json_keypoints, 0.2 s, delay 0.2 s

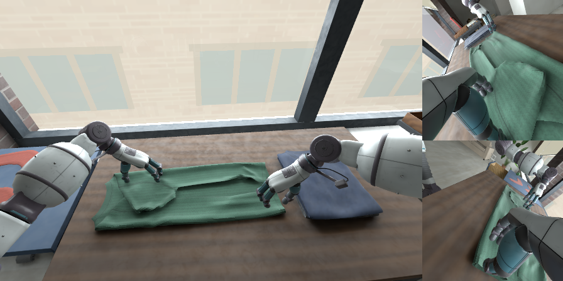R 570 -275 854, 1 0 -100, 0 100 0, 45, tips 22 25 153, 30 91 155, 6 91 155. L 740 230 827, 1 0 -100, 0 100 0, 104, tips 21 4 153, 30 -120 155, 5 -120 155. Base. Head -5 40. Camera 189 -8 1475, 76 -7 -64, -9 -100 0
{"right": {"points": [568.9, -274.6, 974.5, 569.6, -307.2, 854.5, 569.6, -242.0, 854.5], "thumb": [21.5, 25.1, 153.3], "index": [30.1, 90.7, 154.7], "middle": [5.8, 90.8, 154.7]}, "left": {"points": [738.9, 229.4, 946.9, 739.8, 291.7, 827.0, 739.9, 167.4, 826.8], "thumb": [21.1, 4.4, 153.3], "index": [30.2, -120.4, 155.0], "middle": [5.3, -120.2, 154.8]}, "base": [0.0, 0.0, 0.000], "head": [-0.088, 0.699]}

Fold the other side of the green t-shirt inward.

{"right": {"points": [568.6, -274.5, 974.5, 569.3, -307.2, 854.5, 569.3, -241.9, 854.6], "thumb": [21.8, 25.2, 153.3], "index": [30.0, 89.9, 154.6], "middle": [5.8, 90.9, 154.6]}, "left": {"points": [750.3, 228.5, 947.0, 751.2, 291.0, 827.2, 751.3, 166.7, 826.8], "thumb": [21.3, 4.0, 153.3], "index": [29.2, -120.5, 154.0], "middle": [5.3, -119.9, 154.7]}, "base": [-0.1, 0.0, 0.000]}
